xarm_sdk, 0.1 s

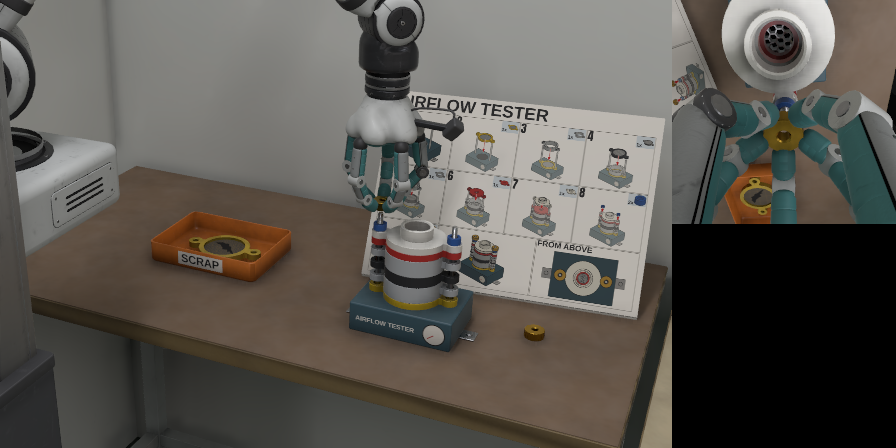R 389 -380 186, 0 0 -100, -49 87 0, 21, tips 0 -20 146, 18 -6 146, 11 15 146, -11 14 146, -18 -6 146. Camera -783 -767 690, 85 33 -40, 37 -93 2
arm.set_servo_cartesian([389.4, -379.6, 185.5, 180.0, 0.0, -151.0])
arm.set_gripper_position(115)
arm.move_thumb(0.0, -19.5, 145.8)
arm.move_index(18.4, -6.5, 145.8)
arm.move_middle(10.9, 14.9, 146.0)
arm.move_ring(-11.0, 14.5, 145.6)
arm.move_little(-18.2, -6.1, 146.0)

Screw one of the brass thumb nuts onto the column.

arm.set_servo_cartesian([389.2, -379.1, 181.2, 180.0, 0.0, -151.1])
arm.set_gripper_position(38)
arm.move_thumb(0.0, -7.8, 139.6)
arm.move_index(2.8, -1.0, 136.8)
arm.move_middle(2.7, 0.1, 137.0)
arm.move_ring(-2.0, 1.6, 137.5)
arm.move_little(-0.3, -1.8, 136.1)
